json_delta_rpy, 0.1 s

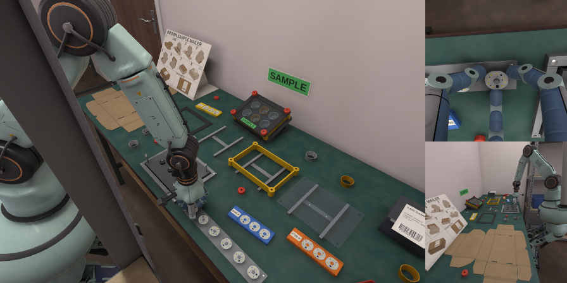R 332 -162 19, 1 0 -100, 35 94 0, 32, tips 0 -24 147, 21 12 147, -21 12 147. Base. Camera 204 -607 694, 32 69 -65, 89 -46 -4

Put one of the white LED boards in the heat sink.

{"arm": {"grip": 0.10, "thumb": {"thumb_x": 0.0, "thumb_y": 3.4, "thumb_z": 0.0}, "index": {"index_x": -2.3, "index_y": -0.9, "index_z": 0.1}, "middle": {"middle_x": 2.7, "middle_y": -1.6, "middle_z": 0.2}}}
